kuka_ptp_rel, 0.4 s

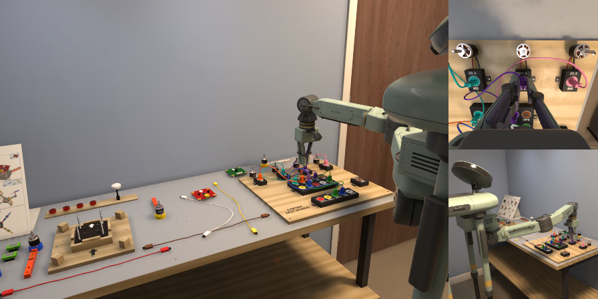R joints 49 103 -89 70 -79 94 -158, 836 -141 68, 4 0 -100, -1 -100 0, 12. Torso joints 591. Base. Camera -175 632 539, 88 -35 -31, -39 -92 -5

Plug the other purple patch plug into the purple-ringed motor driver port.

PTP_REL {A1 0.12, A2 -0.53, A3 -0.37, A4 0.46, A5 -0.34, A6 -0.58, A7 0.23}
GRIP(6.9)
